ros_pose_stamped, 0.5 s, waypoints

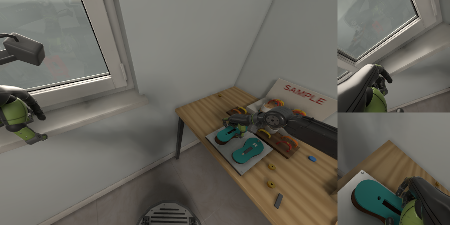R 469 -323 50, -2 -1 -100, 86 52 -2, 31, tips 16 15 109, 16 78 108, 6 45 63, -10 43 57, -22 41 52. L 262 299 333, 0 0 -100, -77 -64 0, 38, tips 15 -10 115, 15 -84 116, 6 -44 74, -10 -40 66, -21 -39 59. Base. Head 1 44. Camera 102 1 542, 72 1 -70, 2 -100 0
right_pose: {position: {x: 0.4689, y: -0.3229, z: 0.0500}, orientation: {x: -0.492, y: -0.871, z: 0.006, w: 0.005}}
right_gripper: {position: 0.0311}
right_thumb: {thumb_x: 0.0164, thumb_y: 0.0153, thumb_z: 0.1086}
right_index: {index_x: 0.0161, index_y: 0.0781, index_z: 0.1083}
right_middle: {middle_x: 0.0062, middle_y: 0.0447, middle_z: 0.0633}
right_ring: {ring_x: -0.0104, ring_y: 0.0426, ring_z: 0.0568}
right_little: {little_x: -0.0217, little_y: 0.0413, little_z: 0.0519}
left_pose: {position: {x: 0.2621, y: 0.2991, z: 0.3325}, orientation: {x: -0.907, y: 0.422, z: 0.003, w: 0.001}}
left_gripper: {position: 0.0384}
left_thumb: {thumb_x: 0.0153, thumb_y: -0.0104, thumb_z: 0.1147}
left_index: {index_x: 0.0149, index_y: -0.0836, index_z: 0.1156}
left_middle: {middle_x: 0.0062, middle_y: -0.0439, middle_z: 0.0745}
left_ring: {ring_x: -0.0097, ring_y: -0.0404, ring_z: 0.0659}
left_little: {little_x: -0.0213, little_y: -0.0388, little_z: 0.0594}
base: {forward: 0.0000, left: 0.0000, turn_left: 0.000}
head: {pan: 0.017, tilt: 0.771}

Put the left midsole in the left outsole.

right_pose: {position: {x: 0.4696, y: -0.3220, z: 0.0376}, orientation: {x: -0.490, y: -0.871, z: 0.008, w: 0.006}}
right_gripper: {position: 0.0153}
right_thumb: {thumb_x: 0.0169, thumb_y: 0.0281, thumb_z: 0.1055}
right_index: {index_x: 0.0178, index_y: 0.0661, index_z: 0.1043}
right_middle: {middle_x: 0.0062, middle_y: 0.0448, middle_z: 0.0636}
right_ring: {ring_x: -0.0106, ring_y: 0.0428, ring_z: 0.0565}
right_little: {little_x: -0.0210, little_y: 0.0408, little_z: 0.0537}
left_pose: {position: {x: 0.2616, y: 0.2988, z: 0.3327}, orientation: {x: -0.907, y: 0.422, z: 0.002, w: 0.001}}
left_gripper: {position: 0.0382}
left_thumb: {thumb_x: 0.0153, thumb_y: -0.0110, thumb_z: 0.1145}
left_index: {index_x: 0.0146, index_y: -0.0830, index_z: 0.1156}
left_middle: {middle_x: 0.0062, middle_y: -0.0439, middle_z: 0.0746}
left_ring: {ring_x: -0.0097, ring_y: -0.0404, ring_z: 0.0660}
left_little: {little_x: -0.0205, little_y: -0.0382, little_z: 0.0585}
